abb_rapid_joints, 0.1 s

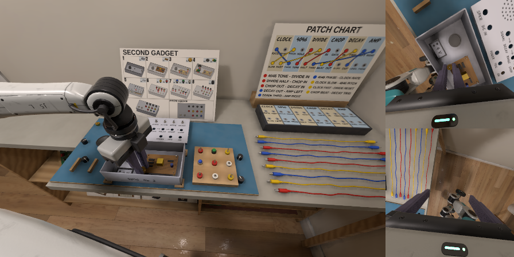R joints 163 79 -128 117 -63 115 -70, 300 -386 254, 0 0 -100, -94 -33 0, 128. L joints 93 66 -95 132 -91 87 -30, 333 251 44, 0 0 -100, 99 -10 0, 16. Torso joints 307. Base. Camera 148 24 459, 68 21 -70, 30 -95 0
T_ROB_R: MoveAbsJ [163.4,79.4,-128.0,117.0,-62.7,115.1,-69.6], vmax, fine, tool0;
T_ROB_R: g_MoveTo 128.0;
T_ROB_L: MoveAbsJ [93.1,66.3,-95.3,132.3,-90.7,87.1,-30.0], vmax, fine, tool0;
T_ROB_L: g_MoveTo 16.2;
Set_torso [306.9];
Set_base [0.0,0.0,0.0];

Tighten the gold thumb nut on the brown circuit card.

T_ROB_R: MoveAbsJ [163.5,79.3,-127.9,116.9,-62.5,115.2,-69.6], vmax, fine, tool0;
T_ROB_L: MoveAbsJ [93.7,66.3,-95.6,132.2,-90.4,87.2,-55.8], vmax, fine, tool0;
T_ROB_L: g_MoveTo 0.0;
Set_torso [305.4];
Set_base [-0.1,0.0,0.0];
